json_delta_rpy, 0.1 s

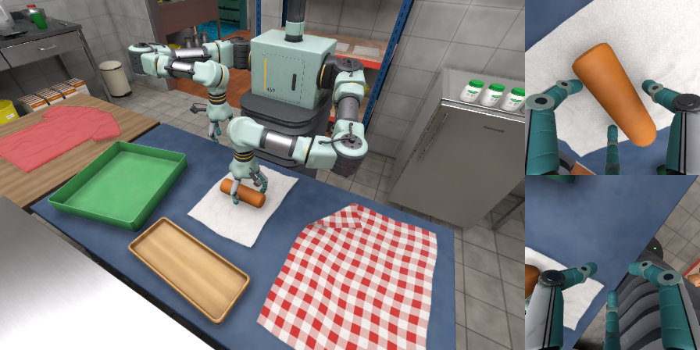R 317 -141 92, 0 0 -100, -100 2 0, 51, tips 0 -34 147, 29 17 147, -29 17 147. L 462 55 32, 0 0 -100, 100 -2 0, 96, tips 0 56 147, 49 -28 147, -48 -28 147. Base. Camera 927 373 647, -63 -34 -70, -49 87 1

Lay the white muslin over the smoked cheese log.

{"right": {"position": {"x": -0.1, "y": 4.9, "z": -1.7}}, "left": {"position": {"x": -0.8, "y": 0.2, "z": 13.5}, "grip": 0.64, "thumb": {"thumb_x": 0.0, "thumb_y": -4.0, "thumb_z": 0.0}, "index": {"index_x": -2.5, "index_y": 1.5, "index_z": 0.0}, "middle": {"middle_x": 5.0, "middle_y": 1.5, "middle_z": 0.2}}}
